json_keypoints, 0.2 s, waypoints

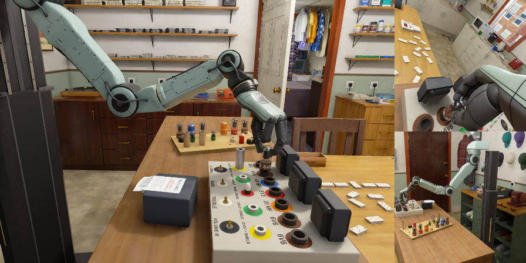R 771 109 132, 5 -3 -100, 90 -44 5, 20, tips 19 35 148, 31 74 150, 7 74 149, -13 52 67. Base. Camera 863 -609 388, -38 88 -29, 92 40 1
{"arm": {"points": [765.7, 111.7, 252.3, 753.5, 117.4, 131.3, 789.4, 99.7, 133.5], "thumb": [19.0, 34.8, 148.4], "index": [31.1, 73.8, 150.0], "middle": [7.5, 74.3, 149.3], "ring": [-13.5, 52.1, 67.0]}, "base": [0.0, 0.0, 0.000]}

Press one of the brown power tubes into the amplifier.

{"arm": {"points": [766.0, 109.8, 237.3, 761.1, 112.0, 116.8, 782.5, 101.5, 118.1], "thumb": [23.5, 67.4, 136.4], "index": [28.0, 56.2, 144.0], "middle": [7.4, 60.6, 143.2], "ring": [-13.5, 51.1, 68.0]}, "base": [0.0, 0.0, 0.001]}
